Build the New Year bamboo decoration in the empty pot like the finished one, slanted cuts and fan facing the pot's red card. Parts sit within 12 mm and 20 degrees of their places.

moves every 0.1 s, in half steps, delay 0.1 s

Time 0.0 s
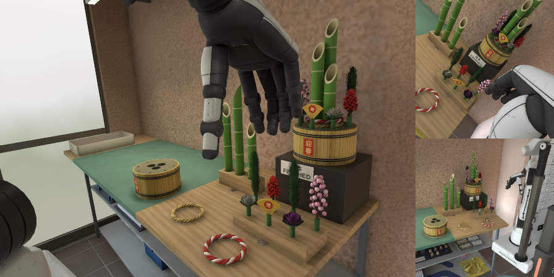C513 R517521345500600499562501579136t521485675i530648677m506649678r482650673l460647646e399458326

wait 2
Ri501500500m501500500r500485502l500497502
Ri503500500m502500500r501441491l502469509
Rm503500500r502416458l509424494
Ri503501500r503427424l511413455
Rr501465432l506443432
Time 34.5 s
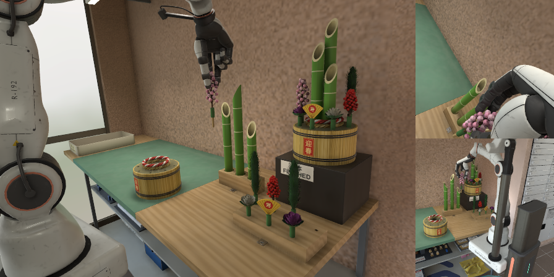C513 R506502467501600499530500595031t521539677i534591678m509593678r486560582l469558574e419456372

R419510568502480502500
R417512567502480502500
R416516563502480502500
R416520561502482502500
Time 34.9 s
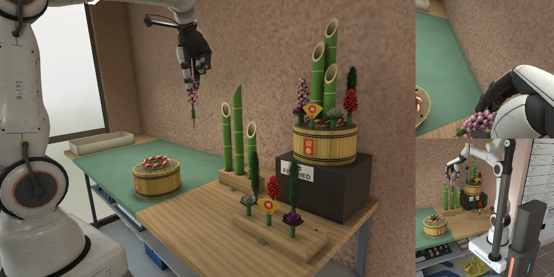C513 R488504482500600500515500599031t522539677i534591678m509593678r486560582l469558574e419456374

R414524559502482502500
R413526557500482502500
R415530555500484502500
R415534553502484502500
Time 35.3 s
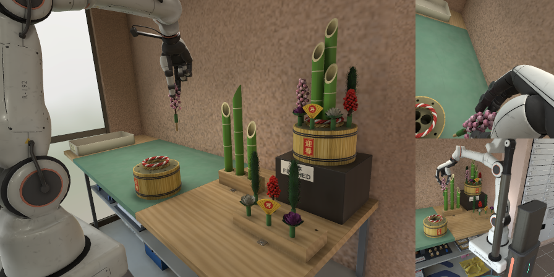C513 R470510495500600499502501600031t522539677i534591678m509593678r486560582l469558574e418456376

R416538549502484502500
R418542546502484500500
R420548544502486500500
R419554542502488502500
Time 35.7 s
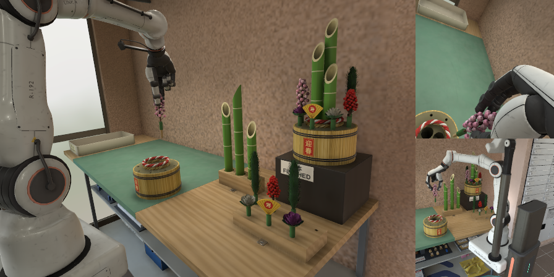C513 R452518507501600499490501599031t522539677i534591678m509593678r486560582l469558574e418456380

R421562540502488502500
R429568537502488500500
R442572529502492500500
R455574521502494502500t502506499
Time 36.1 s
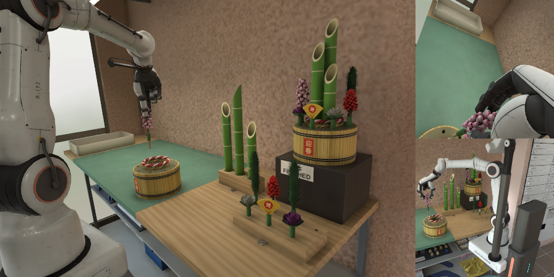C513 R435532516501600498481502598031t522539677i534591678m509593678r486560582l469558574e417457386

R473564510
R492546503
R502522498
Rt500505499
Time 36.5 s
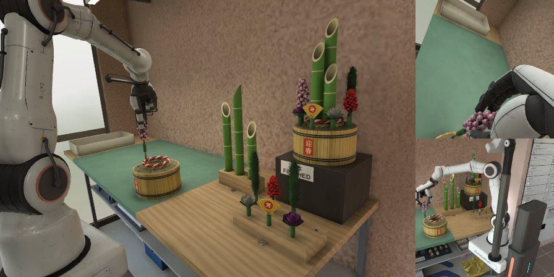C513 R430544519501600499479501598031t523539677i534591678m509593678r486560582l469558574e417458390

Rt500504499i499498500r500500501l501500501
R502498498l501500502
Rr500500502
hold
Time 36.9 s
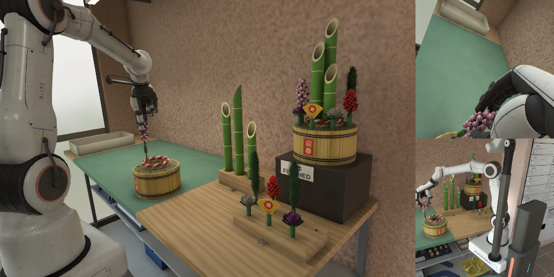C513 R430545519501600499479501598032t523539677i534591678m509593678r486560583l470558575e417458390

R503498495
hold
R503498495
hold
hold
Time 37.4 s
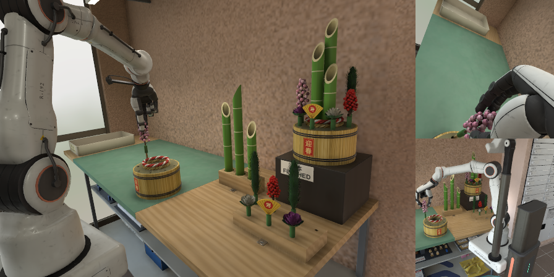C513 R431545518501600499479501598032t523539677i533591678m509593678r486560584l470558576e417458390

hold
R499500496
R499502494
R499506494
R499510496
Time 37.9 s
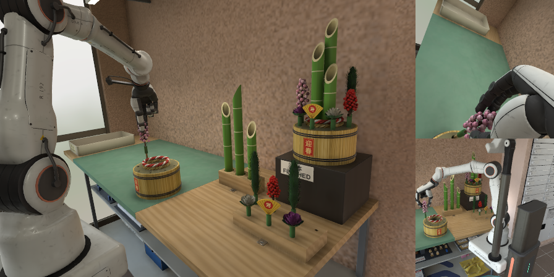C513 R430545518501600499479501598032t523539677i533591678m509593678r486560584l470558576e417458390

R500514498
R500512498t499504499m500498499r500499501l500499501
hold
hold
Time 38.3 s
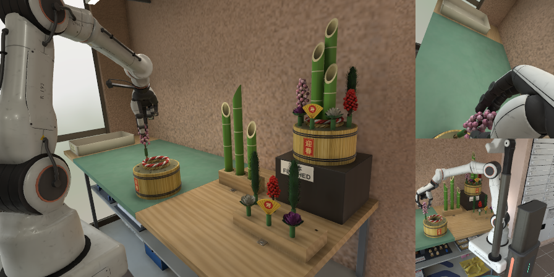C513 R430548518500600499479501598032t522539677i533591678m509593678r486559585l469558576e417458390

R501498496
hold
hold
R500504498
R499512496
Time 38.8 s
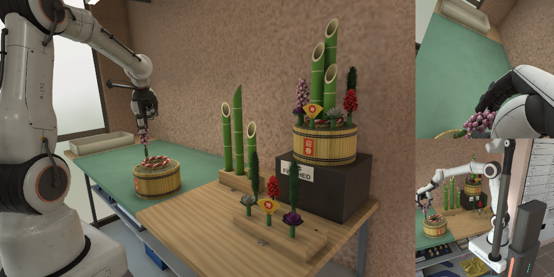C513 R430548518501600499479501598032t522539677i533591678m509593677r486559585l469557577e417458390

R499516496
R501516496
R502518498
R502518498
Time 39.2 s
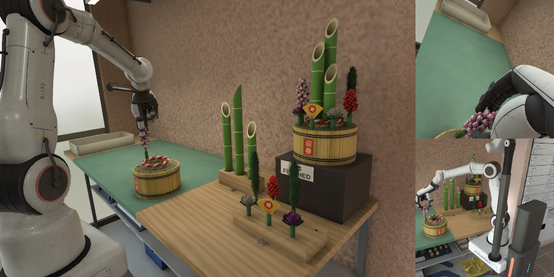C513 R430552518501600499479501598032t522539677i533591678m509593677r486559585l469557577e418459391

R500514498
R499508496
hold
hold
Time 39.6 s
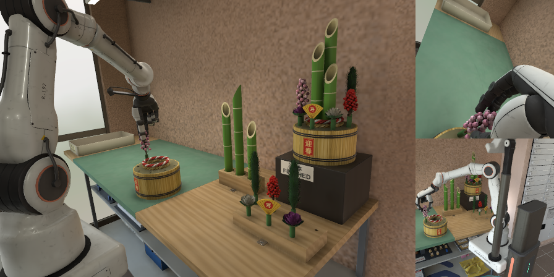C513 R430555518500600499479501598032t522539677i533591678m509593677r486559585l469557577e418459392

R502498498
hold
Rt500503499
Rt500501500i500499500m500499500
Rt500499500i500501500m500501500
Rt500499500i500502500m500502500
Rt500498500i500503500m500502500
Rt500498500i500503500m500503500
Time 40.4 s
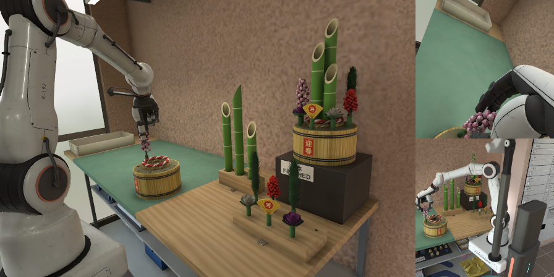C513 R430556518501600499479501598035t521537677i534592678m509594678r486559585l469557577e418459392

Rt500495500i500507500m500505500r500500501l500500501
Rt500492500i500511500m500509500r500498504l500500502
Ri500509500m500507500r500497505l500500504
Rt500496500r500498505
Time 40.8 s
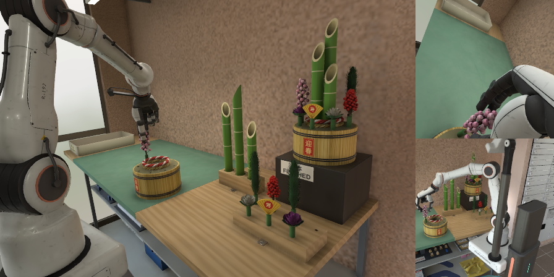C513 R430556518501600499479501598046t521532677i534599678m509600678r486558586l469557578e418459392

hold
Rr500500503l500500502
R499494496r500501502l500500502
R499476496r500501502
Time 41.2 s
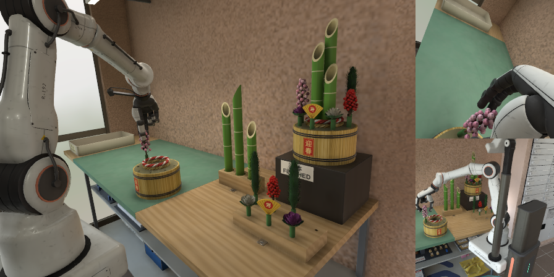C513 R430556518501600499479501598054t521529677i534604678m510604678r486556591l469557581e418459392

R500454498l501499502
R502440498
R502438498
R502442498l501499501
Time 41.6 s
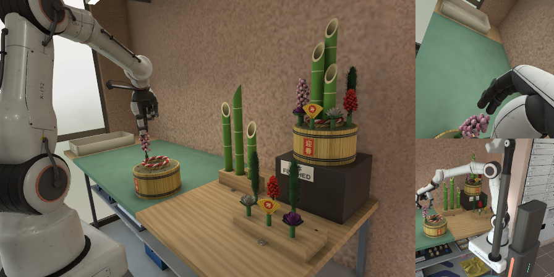C513 R430548518501600500479500598055t521528677i534604678m510604678r486557593l469556584e417458390

R505446495t500498500i500502500m499502500
R519462481500504500500t500494500i500506500m499506500
R539480466500508500500
R561486449500512500500m500504500
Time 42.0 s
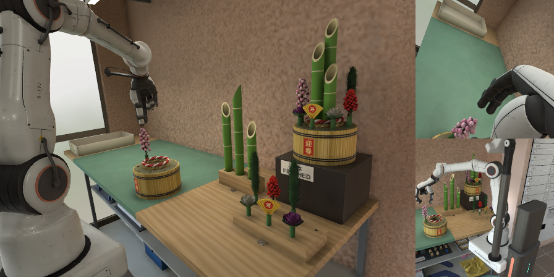C513 R432537517501600500480501598059t521527677i534607678m509606678r486557593l470555585e417458387

R578488436500516500500
R583488431500518500500
R585490431498520500500
R587492431498520498500
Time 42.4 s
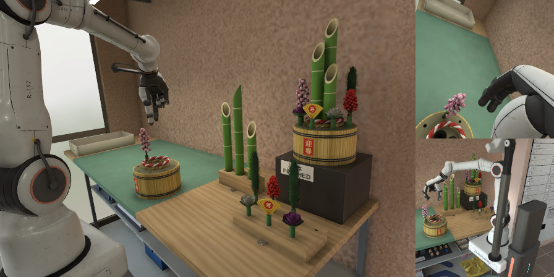C513 R447535504500600501491499600066t521523677i534610678m509610678r486557593l470555585e416456377

R587494431498522498500
R589496428498524498500
R589496428498524498500
R587496429498524498500
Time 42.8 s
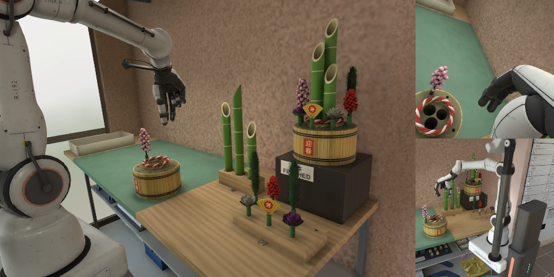C513 R465534489500600500508500600066t521523677i534610678m509610678r486557593l470555585e413455369

R587498429498524498500
R589498430498526498500
R589500430498526498500
R587500429498526498500
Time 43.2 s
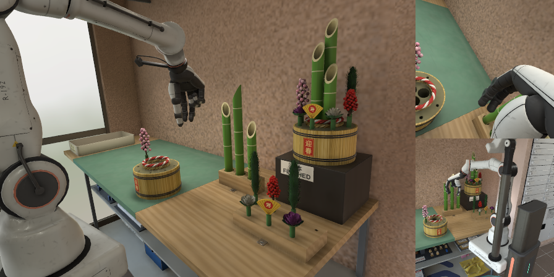C513 R484533474500600500526500597066t521523677i534610678m509610678r486557593l470555585e411455366

R587500429498526498500
R589500428498528498500
R587502431498526498500
R589502430498526498500
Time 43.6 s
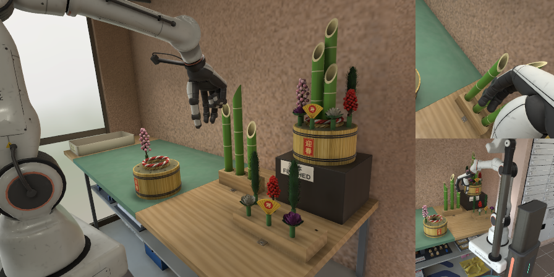C513 R502533459499600501544500590066t521523677i534610678m509610678r486557593l470555585e411455366

R587504431498526498500
R589504430498526498500
R587504431497524496500
R587508431498524498500
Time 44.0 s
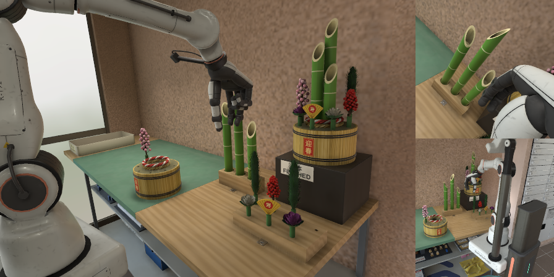C513 R521534444499600501561500579066t521523677i534610678m509610678r486557593l470555585e415455368

R589508428498524498500
R589512430498524498500
R587514431499522496500
R587518431499520496500
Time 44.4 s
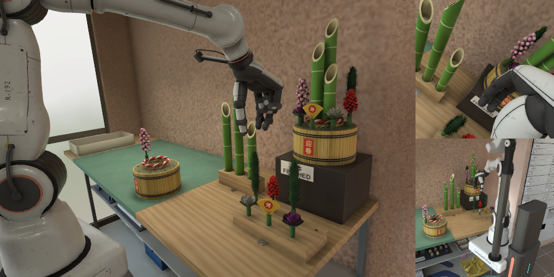C513 R539536429499600500574501568066t521523677i534610678m509610678r486557593l470555585e423456370

R583522433498520498500
R570528443498516498500
R556534455500512498500
R532536473499508496500
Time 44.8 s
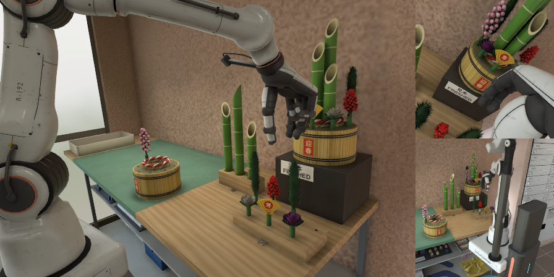C513 R556540415499600500582501557066t521523677i534610678m509610678r486557593l470555585e434458371

R512532488
R502520498498502498500
hold
hold
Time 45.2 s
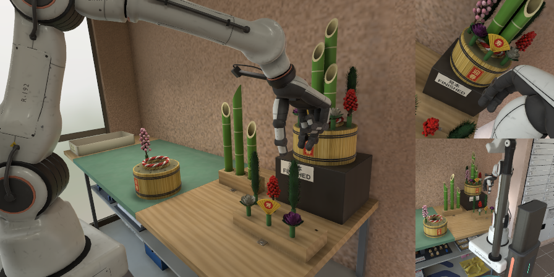C513 R561547411499600500584501554066t521523677i534610678m509610678r486557593l470555585e438459371

R498498500500500498500
hold
hold
hold
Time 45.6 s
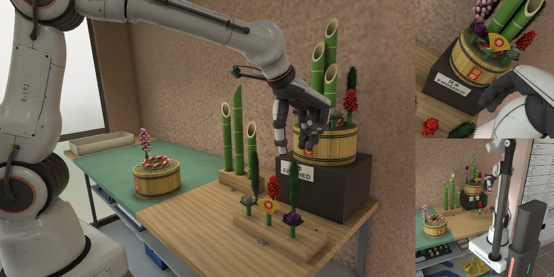C513 R561547411500600500585500553066t521523677i534610678m509610678r486557593l470555585e437459371

hold
R496498501
hold
R496498501
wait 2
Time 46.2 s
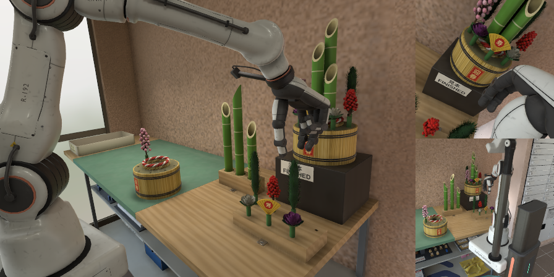C513 R561547411500600500585500553066t521523677i534610678m509610678r486557593l470555585e437459371

hold
R498506500
R498518500
R500540498
R498556498
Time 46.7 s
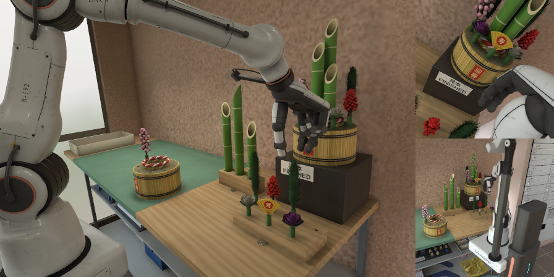C513 R561550411500600500585500553066t521523677i534610678m509610678r486557593l470555585e437459371

R498566498
R498560500t500504500i500496500m500497500
R498544498t500510500i500491500m500492500
R498526498t500513500i500487500m500488500
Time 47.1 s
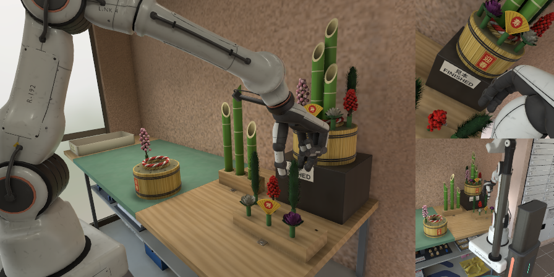C513 R561563411499600500585501553063t521524677i534608679m509609678r486557593l470555585e442460372

R498512498t500511500i500493500m500488500
R498504500t500503500i500494500m500495500
R498502500t500499500i500497499m500501500
Rt500503499i500495499m500500499r500500499l500500498
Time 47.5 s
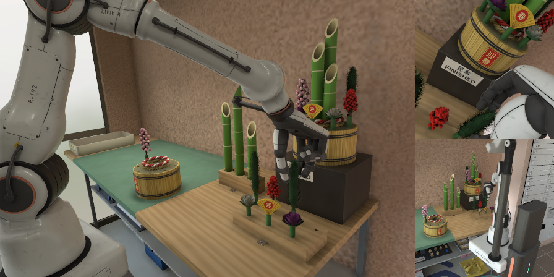C513 R561566411500600500585500553043t521534677i534599679m509598678r486557593l470555585e443461372

Rt501506498m500499499r500500496l501500496
Rt501508498i499496499m500497499
Rr500500496l501501496
Rt501506499r500500496l501501496
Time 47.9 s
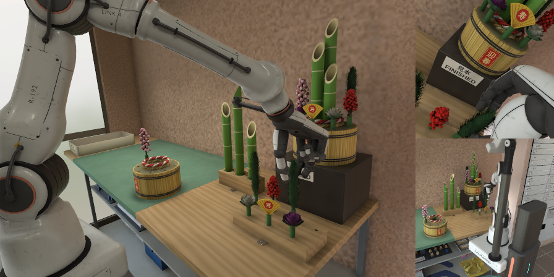C513 R561566411500600500585500553042t521534676i534598678m509597677r486557590l471555581e443461372

Rr499500496
Rr499501496l500501497
hold
R498486498r500501497l500501497
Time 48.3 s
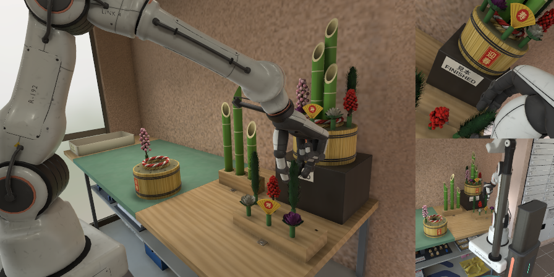C513 R561566411500600500585500553042t521534676i534598678m509597677r486557585l470557577e443461372

R498464498
R498442500r500502498l500501498
R500432500
R496424503
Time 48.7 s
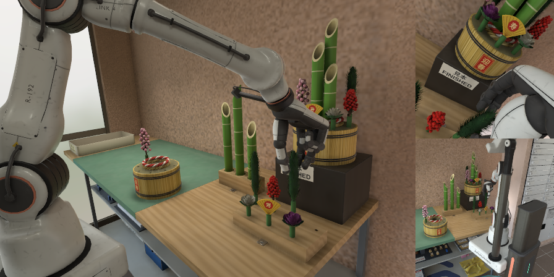C513 R561558411500600500585500553042t521534676i534598678m509597677r486558582l469558574e440460372

R492408503r499502499
R483396507502500500500
R471392510
R462396516500498502500
